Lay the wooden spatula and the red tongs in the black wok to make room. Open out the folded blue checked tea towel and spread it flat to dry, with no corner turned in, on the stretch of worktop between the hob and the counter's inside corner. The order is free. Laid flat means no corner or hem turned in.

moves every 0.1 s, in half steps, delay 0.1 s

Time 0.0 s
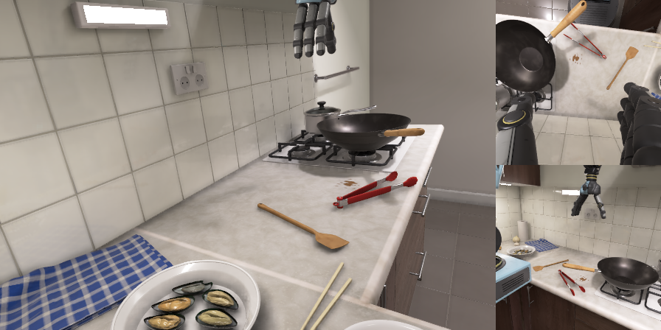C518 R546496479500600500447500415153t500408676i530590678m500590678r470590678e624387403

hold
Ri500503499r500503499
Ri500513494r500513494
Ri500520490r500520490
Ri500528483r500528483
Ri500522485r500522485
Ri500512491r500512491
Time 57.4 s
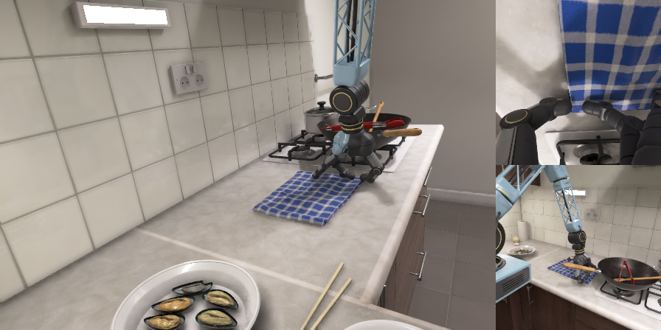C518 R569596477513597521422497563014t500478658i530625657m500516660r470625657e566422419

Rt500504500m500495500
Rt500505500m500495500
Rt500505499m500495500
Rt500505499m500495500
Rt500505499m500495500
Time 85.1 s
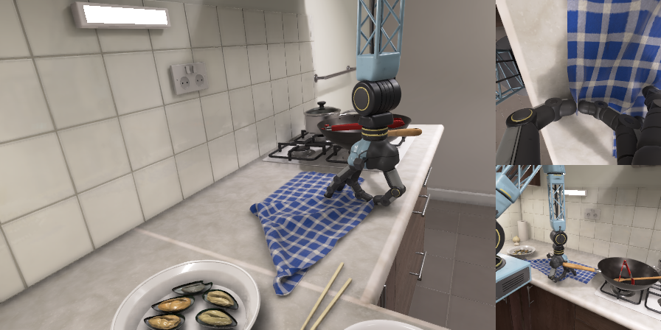C518 R566596437498600502429497571000t500486658i530612666m500509660r470611667e580413423

R461456496i500493504r500492505
R449452493499494498500i500493504r500492505
R445450491502488499500i500493504r500491504
R440448489502484499500i500495503r500493503
R437446488502480499500i500495503r500495502
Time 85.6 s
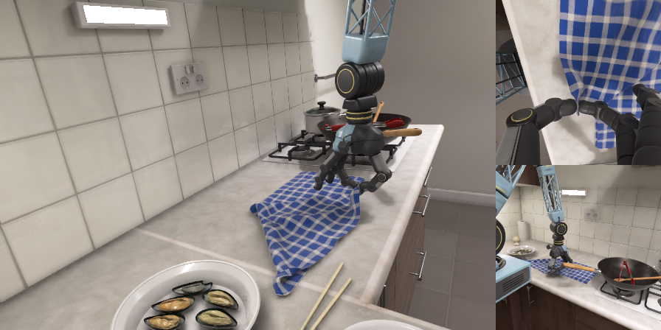C518 R556584436499600501426498568000t500486658i530601672m500509660r470599674e579406404

R431444489502476499500i500495503
R430444488500474500500
R425448488500474500500
R421454492502474499500
R416460495502472499500
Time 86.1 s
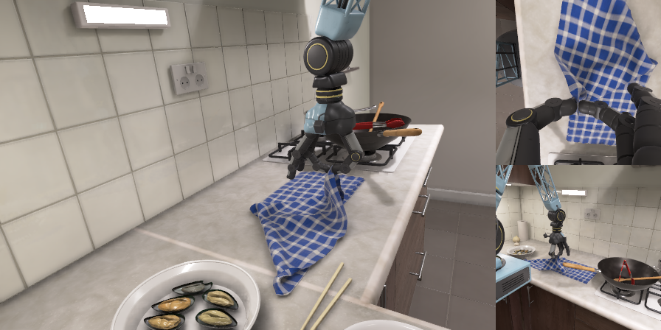C518 R537569432499600502413498550000t500486658i530595676m500509660r470595676e581401390

R412466497503472501500
R411472500503472501500
R410478501500472500500
R408482502500474500500e466524500
R410486505501474502500e463526499
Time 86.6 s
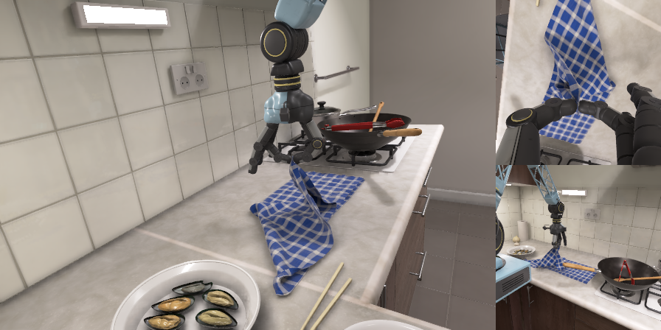C518 R513560431499600503403498525000t500486658i530595676m500509660r470595676e576404387

R407486504501474502500e463528504
R407486504503474501500e462530509
R406490503503474501500e460532510
R408494502501472502500e460536510
R408500497501472502500e456542512
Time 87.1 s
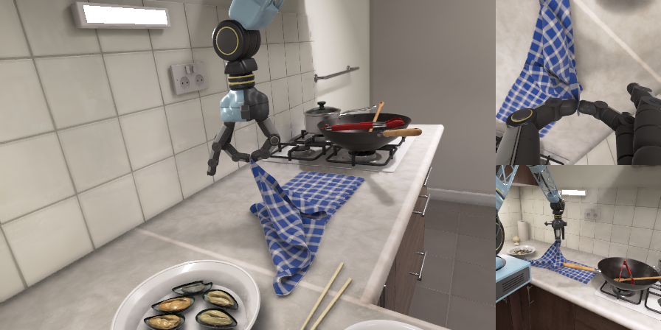C518 R487557433498600504400498500000t500486658i530595676m500509660r470595676e565412388

R408506497501472502500
R409512494501472502500
R408520490501472502500
R411526486503472501500
R415532484503474501500
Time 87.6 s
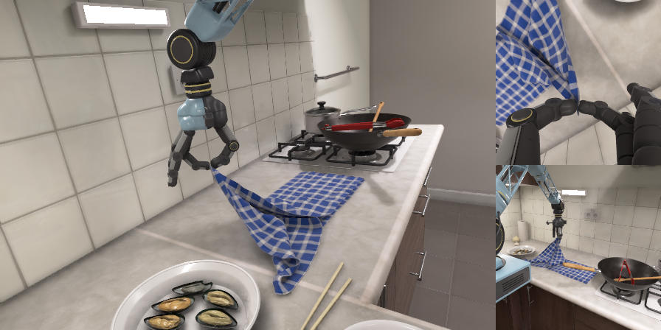C518 R462559431498600504404499473000t500486658i530595676m500509660r470595676e553426392

R415536482501474502500
R416538483501472502500
R418538483501474502500
R420538482502474504500
R423540482502474504500
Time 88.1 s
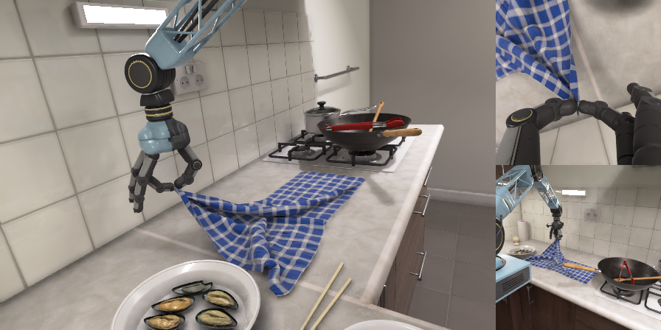C518 R439569427497600504413500450000t500486658i530595676m500509660r470595676e539446394

R424540481501474502500
R429542481501476502500
R435544480501476502500
R443546478501478502500
R450550479501480502500
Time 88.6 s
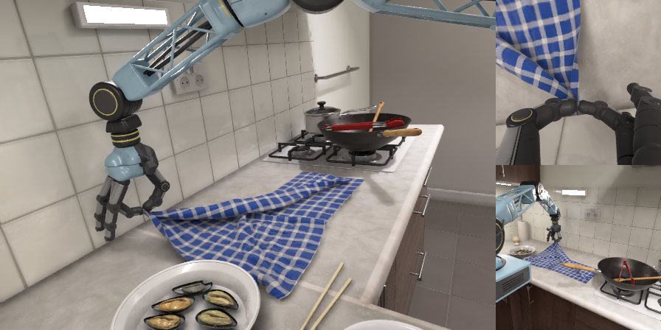C518 R419580422496600504428500431000t500486658i530595676m500509660r470595676e528472396

R460546481501482502500
R472536486501486502500
R485520492501492502500
R494506497
hold
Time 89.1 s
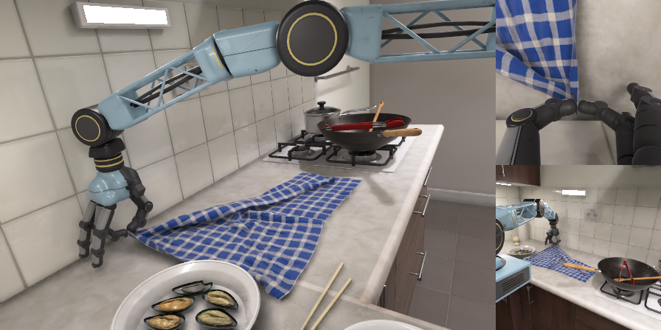C518 R409590417495600504439500421000t500486658i530595676m500509660r470595676e523494395

R500498500501500502500
hold
hold
hold
hold
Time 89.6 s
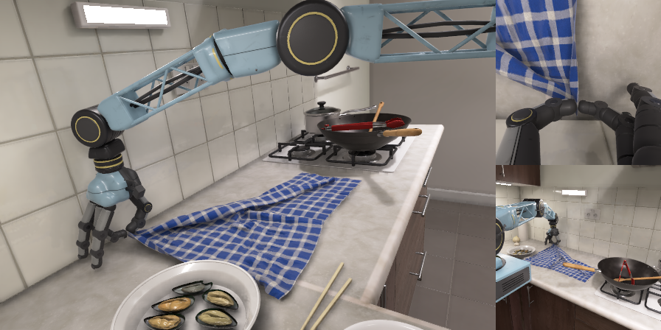C518 R409590417494600505439500421000t500486658i530595676m500509660r470595676e523493394

Rt500507496i500501499m500489494r500501500
Rt500499498i500512494m500498497r500512494
Rt500490499i500524485m500512499r500520489
Rt500485500i500522486m500518500
Rt500486501i500516489m500518501r500516489
Ri500510492r500513490
Ri500506495m500504500
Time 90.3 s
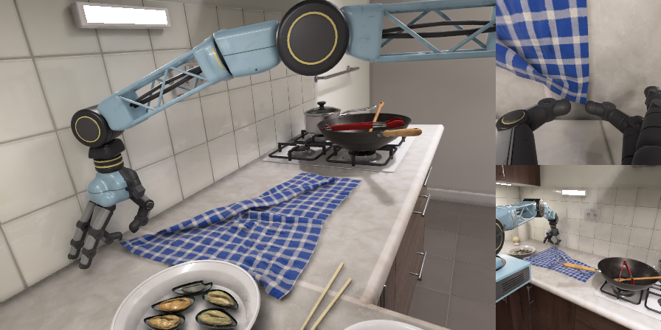C518 R409590417494600505439500421027t500474658i530619662m500524660r470615665e523493394

Rt500499500
Ri500504496
hold
hold
Ri500504496
Ri500503497
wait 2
R504480498t500498500m500502500
R508458498i500503497
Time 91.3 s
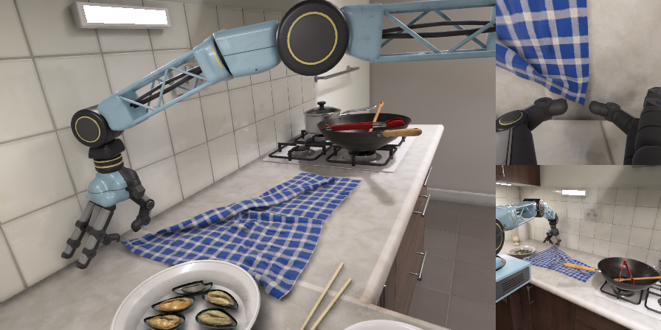C518 R409590417494600505439500421034t500470658i530621660m500528660r470624657e523493394

R525446505498508501500
R544450515498516501500
R561460529498524501500i500503497
R573472538497530499500e532400501
R581482545497536499500e535408502
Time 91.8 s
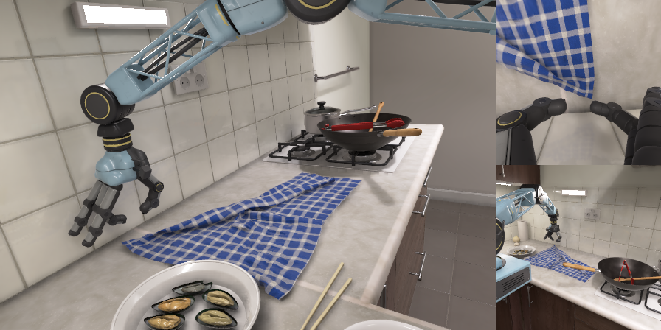C518 R417579420494600505431499428038t500469658i530620661m500529660r470624657e528470395

R587484549498540501500i500503497
R591484551498540501500
R591484551497540499500i500503497
R590486549499540498500i500503497
R591486551499540498500
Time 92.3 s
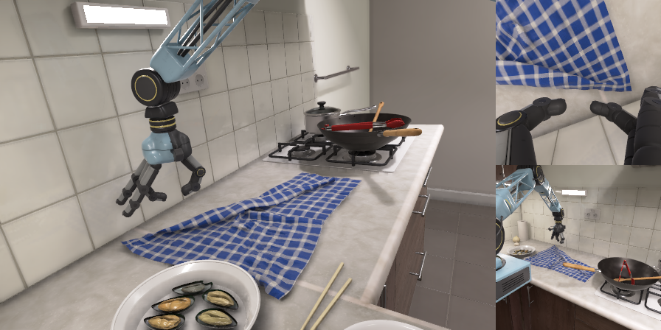C518 R441574433494600505409496458038t500468658i530617663m500529660r470624657e539446397

R591486551497540499500
R591486551497540499500
R592490549498540501500i500506495
R593494546498540501500e532460501
R593498548497540499500
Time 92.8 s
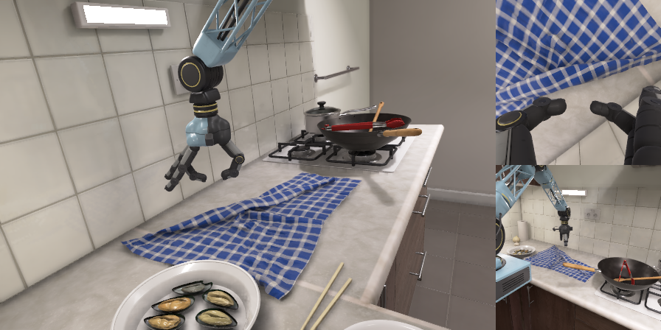C518 R466571447495600505400495495038t500468658i530616664m500529660r470624657e550431399

R593502548499540498500i500505496
R593506548499540498500i500505496
R594508545498540501500i500505496
R593510543498540501500i500504496
R594508545497540499500
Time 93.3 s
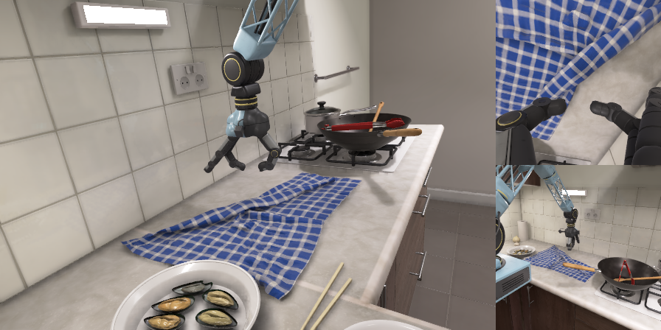C518 R492572459496600505406494534038t500468658i530622659m500530660r470624657e558422402

R594508545497540499500i500503497
R594510545498540501500
R594510545498540501500i500503497
R593512548498540501500i500504496
R592514549498540501500e513498525
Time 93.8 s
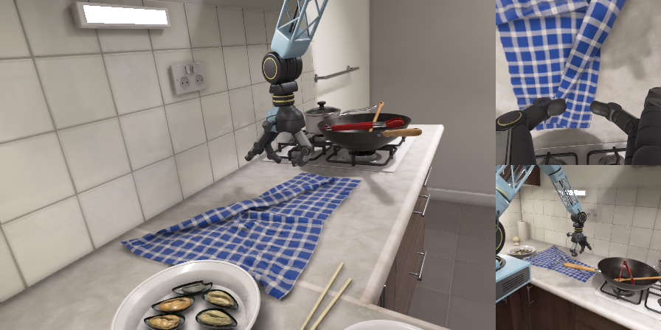C518 R518575471497600505426494567038t500468658i530622660m500530660r470624657e565418408

R590518549497540499500e510502527
R580524548499538498500
R569534545500534500500
R546538530500522500500
R521538514500508500500
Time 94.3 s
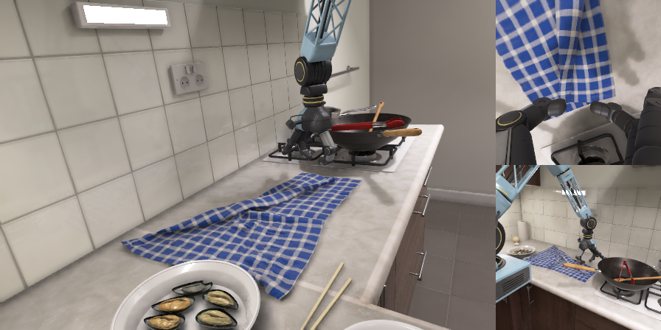C518 R540581484498600504455495589038t500468658i530621660m500530660r470624657e569419418

R504526503500502500500
R502512499
hold
hold
R493514504
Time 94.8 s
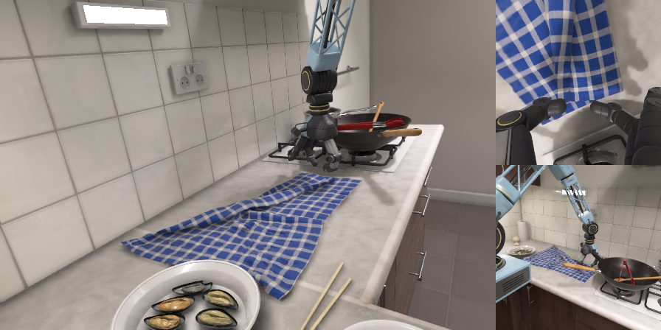C518 R543587486498600504459495591038t500468658i530621660m500530660r470624657e568422422

R490530510
R491534509
R496530502
R502520492
R506514486
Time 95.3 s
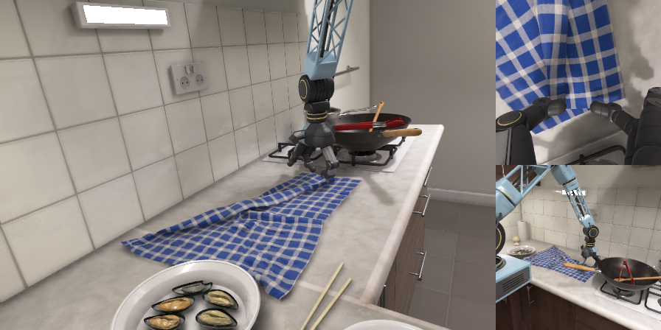C518 R542593487498600504458496591038t500468658i530621660m500529660r470624657e565427426

R508508482
R509502479
R509500479
R509500479
R509500479
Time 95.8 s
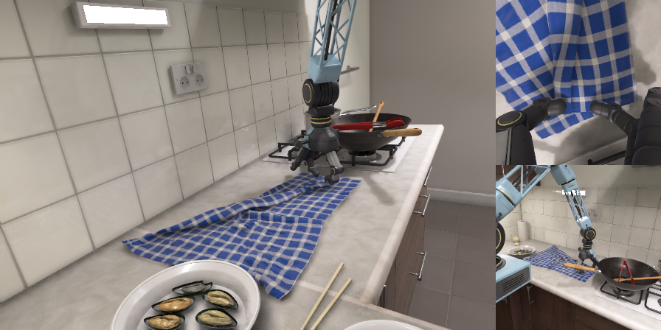C518 R544595482498600504458495591038t500468658i530621660m500529660r470624657e566426425

R509500479
R509500479
R508500482
R505500488
hold
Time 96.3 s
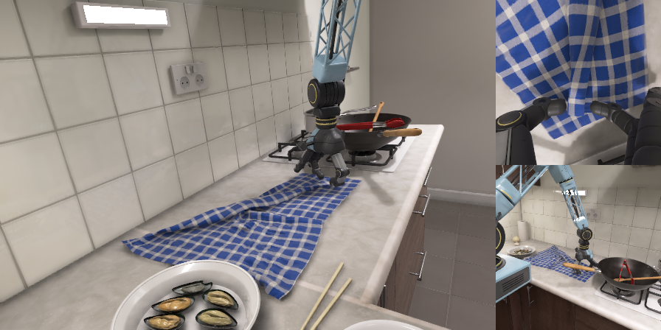C518 R546595477498600504458495591038t500468658i530621660m500529660r470624657e567424424

hold
R501500502
hold
hold
R500490504496500497500t500504500i500503497m500497500
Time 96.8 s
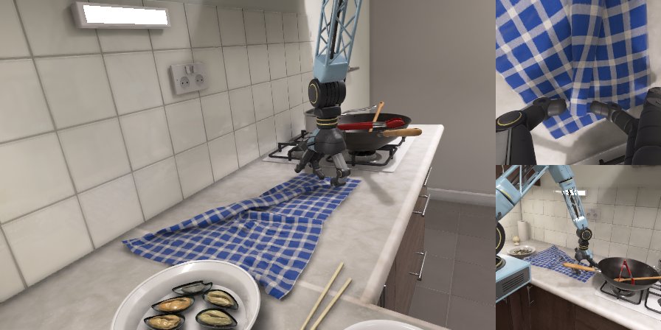C518 R546595477498600504458495591038t500468658i530621660m500529660r470624657e567423424

R500480509495500496500t500505500m500495500
R498488513
R499502514t500503500i500504496m500496500
R499512512t500499500m500499500
R500514504t500501499i500503498m500495498r500498501
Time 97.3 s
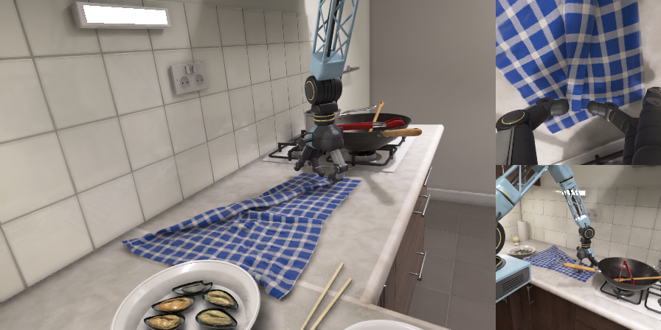C518 R546594479500600502458498591028t500473658i530620661m500524660r470624657e566424423

R500514500t500501500i500505496m500499500r500500499
R500514500t500501500i500504496m500498500r500500499
Rt500504499i500499500m500495499r500497503
Rt500501500i500501499m500500501r500502499
Rm500502501
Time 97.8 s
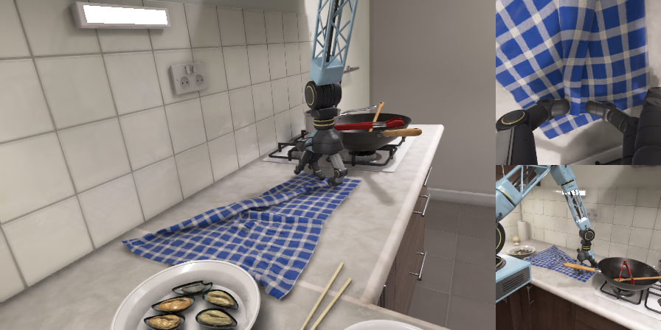C518 R546597480500600502458498591024t500474657i530621660m500521659r470623658e565426425

Rt500500501i500503497r500502498
Rt500501500i500504496m500498500
Rt500505500i500504496m500495500
Rt500505500
Rm500495500
